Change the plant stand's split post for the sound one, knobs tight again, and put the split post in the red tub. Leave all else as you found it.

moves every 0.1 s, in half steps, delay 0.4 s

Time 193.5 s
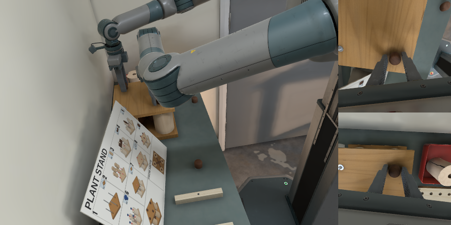C539 R431652492500600500479500598038e507574532 L473652460500600500582500558038e493577377

R504498498500354500500 L502498498498354500500
R504496498500368502462 L504498498500370500461
R504498498500444502500 L504498498500444500500
R502498498500532502500 L504500498500532502500e492486501
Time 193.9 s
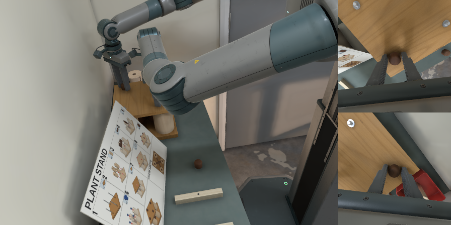C539 R431652492500600500415500552038e506571533 L472652460500600500514500599038e495583377

R502498498500602500500e497508490 L504500498500602500500
R502498498500634500500 L504500498500634500500
R502498498502644500500 L504500498500644500500
R502498498502646500500 L504500498500648500500
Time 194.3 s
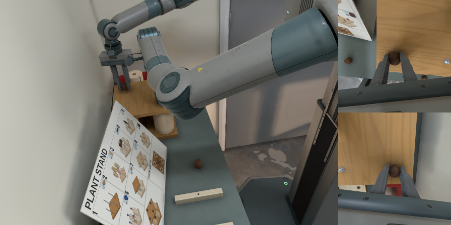C539 R431652492500600500401500511029e506570533 L472652460500600500471500596028e497587378

R502498498502646500500 L504500498500648500500
R502498498502646500500e501516488 L503500496500646500500e486464500
R502498498500646500500 L503500496500646500500
R502498498500646500500 L503500496500646500500
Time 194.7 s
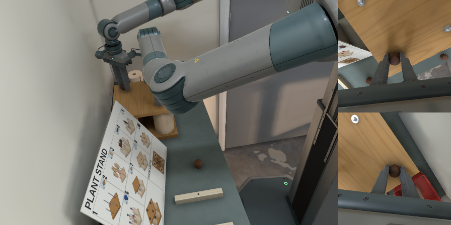C539 R431652492500600500436500577029e506572532 L472652460500600500544500590028e494580377

R502498500502646500500 L503500496500646500500
R502498500502646500500e500518486 L503500496500646500500
R502498498502646500500 L502500496500646500500
R502498498500646500500 L502500496500646500500e491470507
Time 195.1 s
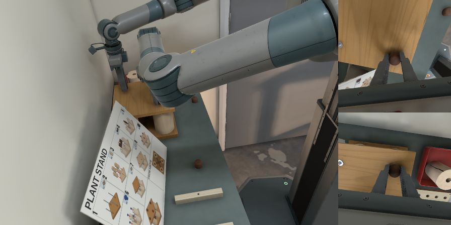C539 R431652492500600500511500599029e507575532 L473652460500600500596500529028e492575377

R502498498500646500500 L502500496500646500500
R502498498500646500500 L502500496500646500500
R502498498500646498500e500518482 L502500496500646500500
R502498498500646498500 L502500496500646500500
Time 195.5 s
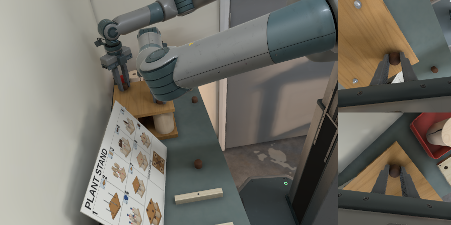C539 R431652492500600500580500560029e508578531 L473652460500600500587500451028e490571377

R502498498500646498500 L502500496500646500500
R502498498500640500500 L500500496500638500500e495480511
R502498498500602500500 L500500496500602500500
hold
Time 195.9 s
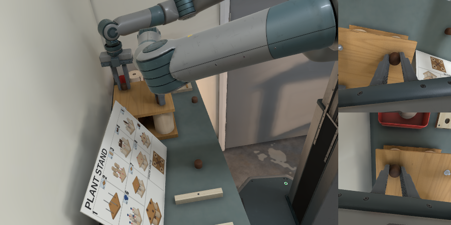C539 R431652492500600500599500484029e509582529 L473652460500600500524500403028e489567378

hold
R502498498500506500500
hold
hold
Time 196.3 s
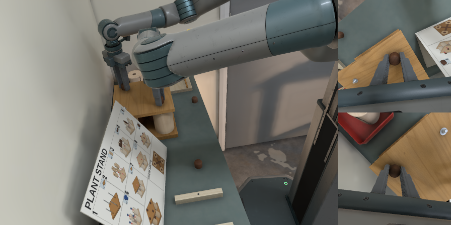C539 R431652492500600500570500429029e509585527 L473652460500600500463500407028e488564378

hold
R502498498500454500510 L500500498500454500510
R502498498500410500509e491478505 L500500498500410500500
R502496498500372500500 L502500498500372500500
R504496498500360500500 L504496498500358500500
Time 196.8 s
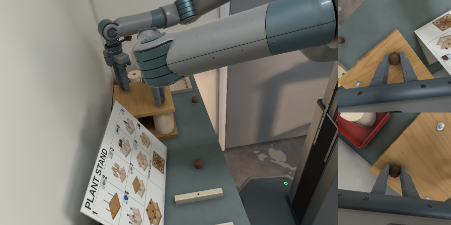C539 R431652492500600500568500427029e509585527 L473652460500600500460500408028e488563378

R504496498500356500500 L504496498500354500500e506522501
R504496500500354500500 L504496498500354500500
R504498500500354500500 L502498500500354500500
R502496500500354500500 L502498498500354500500
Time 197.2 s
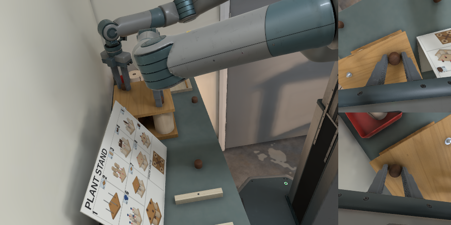C539 R431652492500600500594500466038e509582529 L472653460501600500506500400038e489566378

R502498498500354500500e488476499 L502498498500354500500e508524503
R502498498500354500500 L502498498500354500500
R502496498500354500500 L502498498500354500500
R504496498502354500500 L504500498500354500500
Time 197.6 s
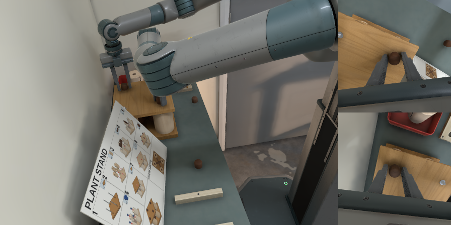C539 R431652492500600500590500544038e508579530 L473652460500600500576500435038e490570377

R504496498500354500500 L502498498498354500500e513530505
R502496498500354500500e490480497 L502498498500354500500
R502496500500354500500 L502498498500354500500
R502498500500354500500 L502498498500354500500
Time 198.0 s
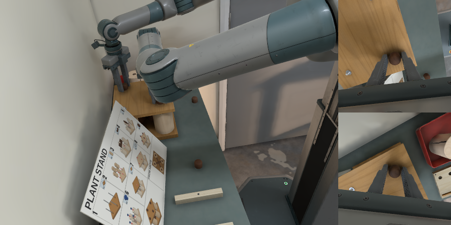C539 R431652492500600500529500596038e507575531 L473652460500600501599500511038e492575377

R504498498500354500500 L504498498500354500500
R504498498500354500500e492484497 L504498498500354500500e517532510
R504498498500354502500 L504498498500354500500
R502496498500370502462 L502498498500370500462
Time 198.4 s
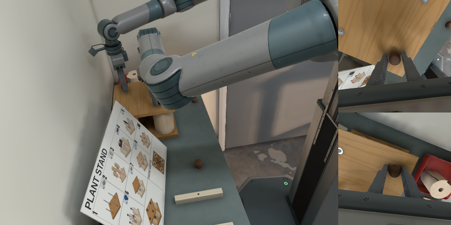C539 R431652492500600500451500587038e506572532 L472652460500600500560500580038e494580377

R502496498500444502500 L502498498500444500500
R502496498500532500500 L502498498500532502500
R502498498500602500500e497508490 L502498498500602502500e482468500
R502498498500634500500 L502498498500634500500
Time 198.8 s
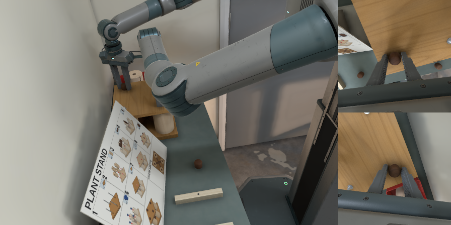C539 R431652492500600500403500524038e506570533 L473652460500600500484500599035e497585378

R502498498500644500500 L502498498500644500500
R502498498500646500500 L502498498500646500500
R502498498500646500500 L502498498500646500500
R502498498500646500500e498516486 L502498498500646500500e484464502
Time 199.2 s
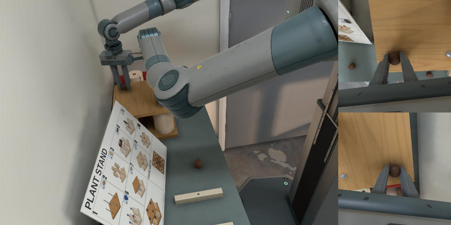C539 R431652492500600500407500536028e506571533 L473652460500600500496500600028e495583377

R502498498500646500500 L502498498500646500500
R502498498500646500500 L502498498500646500500
R502498498500646500500 L502498498500646500500
R502498498500646500500 L502498498500646500500e491470505
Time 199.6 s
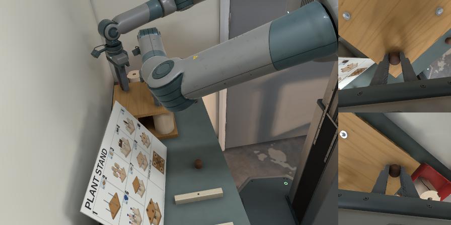C539 R432652492500600500462500592028e507574532 L473652460500600500570500572028e493578377

R502498498500646500500 L502498498500646500500
R502498498500646500500e498516484 L502498498500646500500
R502498500500646500500 L502498498500646500500
R502498500500646500500 L502498498500646500500
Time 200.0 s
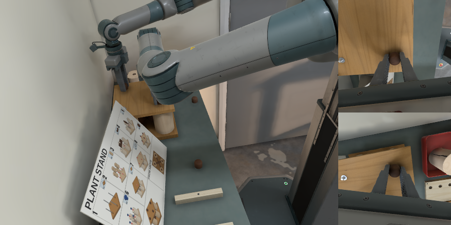C539 R432652492500600500540500591028e507577531 L473652460500600500600500499028e491572377

R502498500500646500500 L502498498500646500500e495476505
R502498500500646500500 L502498498500646500500
R502498500500646500500e500520482 L502498498500646500500
R502498500500640500500 L502498498500638500500
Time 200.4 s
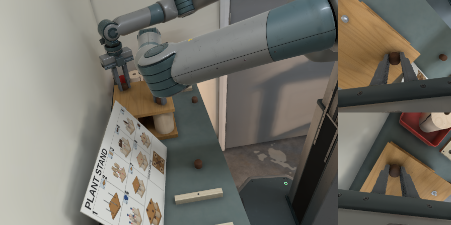C539 R431652492500600500594500534028e508580530 L473652460500600500568500427028e489568378

R502498500500602500500 L502498498500602500500
R502496498500558500500
hold
hold
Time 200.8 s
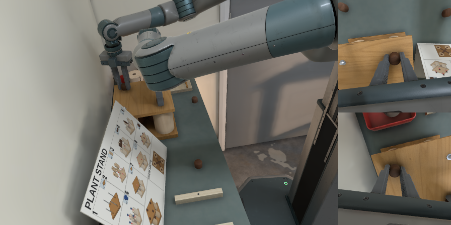C539 R431652492500600500589500455028e509584528 L473652460500600500494500400028e488565378

hold
hold
R502496500500454500510 L502498498498456500510
R502496500500410500500 L502498498498410500500e505508505
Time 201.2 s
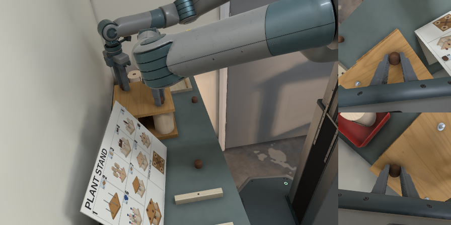C539 R431652492500600500568500427028e509585527 L473653460500600501461501408028e488564378

R502496500500372500500 L504498498500372498500
R504498498500358500500 L504498498500358500500
R503498496498356500500e489474505 L502498496500356500500
R503498496500354500500 L502498498500354500500
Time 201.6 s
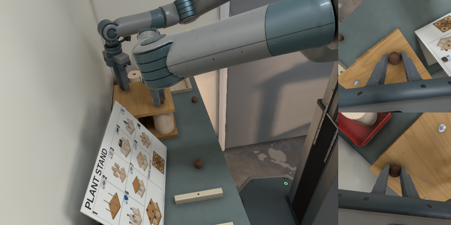C539 R431652492500600500581500441038e509584528 L472653460500600500478500403038e488565378

R504498500500354500500 L502498498500354500500e506522501
R502496500500354500500 L502498498500354500500
R502496500500354500500 L504498498500354500500
R502496498500354500500e488476499 L504498498500354500500
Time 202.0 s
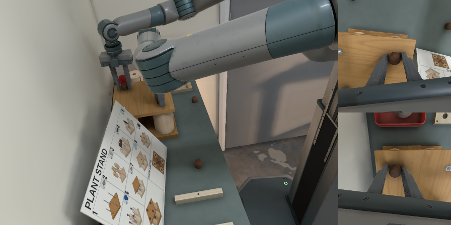C539 R431652492500600500599500516038e508580530 L473653460500600500553500416038e489568377

R502496498500354500500 L502498498500354500500
R504498498500354500500 L502498498500354500500e511526505
R504498498500354500500 L502498498500354500500
R504498498500354500500 L502498498500354500500
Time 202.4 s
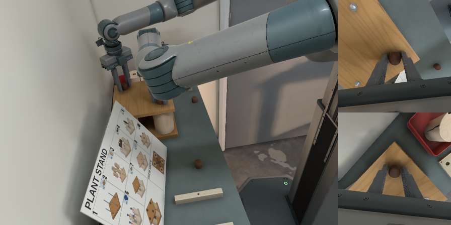C539 R431652492500600500557500582038e507577531 L473653460500600500598500481038e491572377

R504498498500354500500 L504498498500354500500
R502496498500354500500 L504498498500354500500e515532506
R502496498500354500500 L504498498500354500500
R502496498500354502500e490480497 L502498498500354500500
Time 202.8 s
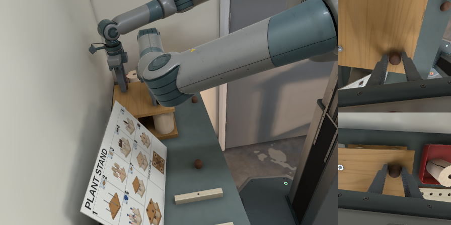C539 R431652492500600500479500598038e507574532 L472652460500600500581500558038e492577377

R502498498500354502500 L502500498500354500500
R502496498500370502462 L502498498500370500462
R502496498500444500500 L504498498500444500500e505510507
R502496498500532500500 L502498498500532500500
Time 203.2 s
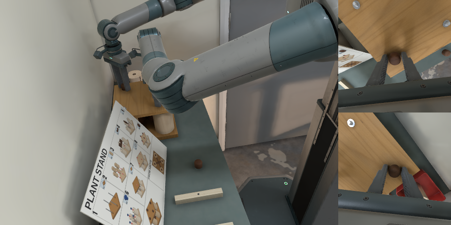C539 R431652492500600500415500552038e506571532 L473652460500600500514500599038e495582377

R502496498500602500500 L502498498500602500500
R502498498500636500500e499512490 L502498498500636502500
R502498498500644500500 L502498498500644502500
R502496498500646500500 L502498498500646502500
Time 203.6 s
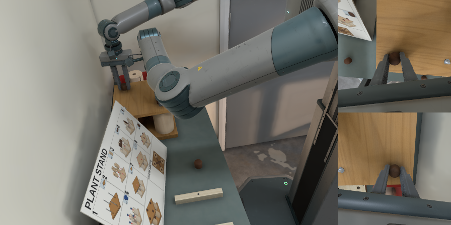C539 R431652492500600500401500511028e505570533 L472653460500600500470500596029e497585378

R502496498500646500500 L502498498500646500500e484462502
R502496498500646500500 L502498498500646500500
R502496498500646500500 L502498498500646500500
R502496498500646500500e498516486 L502498498500646500500
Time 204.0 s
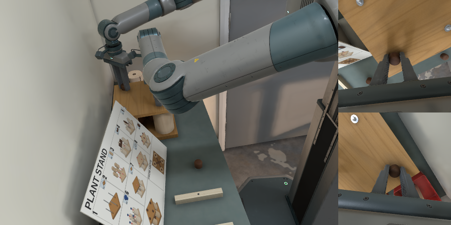C539 R431652492500600500436500576028e506572533 L472653460500600500545500589029e494580377

R502498498500646500500 L502498498500646500500
R502498498500646500500 L502498498500646500500e489466507
R502498498500646500500 L502498498500646500500
R502498498500646500500 L502498498500646500500
